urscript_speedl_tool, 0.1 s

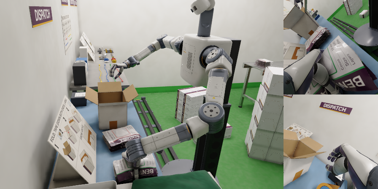R -191 468 1471, -36 75 -56, -65 -63 -42, 16, tips 15 31 124, 21 62 126, 4 62 125, -12 63 122, -28 65 109. L -14 695 760, -1 100 1, 20 1 -98, 96, tips 15 22 118, 21 -115 119, 4 -118 120, -12 -113 118, -27 -106 101. Base. Camera 702, 1 38 92, 100 -3 0

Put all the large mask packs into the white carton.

speedl(in_tool([-0.003, 0.004, 0.004, -0.04, 0.26, -0.65]), a=5) # right
rq_move(213) # right
set_thumb([0.000, 0.000, 0.000]) # right
set_index([0.000, 0.000, 0.000]) # right
set_middle([0.000, 0.000, 0.000]) # right
set_ring([0.000, 0.000, 0.000]) # right
set_little([0.000, 0.000, 0.000]) # right
speedl(in_tool([0.000, 0.000, 0.000, 0.00, 0.00, 0.00]), a=5) # left
rq_move(0) # left
set_thumb([0.000, -0.022, 0.006]) # left
set_index([0.010, 0.018, 0.007]) # left
set_middle([0.000, -0.043, -0.021]) # left
set_ring([0.000, 0.017, 0.009]) # left
set_little([0.000, 0.000, 0.000]) # left
set_base([0.000, 0.000, 0.00])
